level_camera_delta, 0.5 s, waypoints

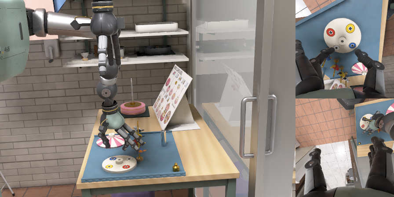R -125 148 915, 0 100 0, 4 0 100, 126, tips 0 -75 145, 23 74 147, 0 74 147, -23 74 147. L -146 500 1134, 5 99 11, -92 1 38, 53, tips 0 36 145, 23 -102 129, 0 -35 147, -23 -102 129. Base. Camera 591, -1 27 96, 100 4 0

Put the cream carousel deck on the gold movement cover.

R500500500500500500500 L509518497502500499501t500500500i500500500m500500500r500500500
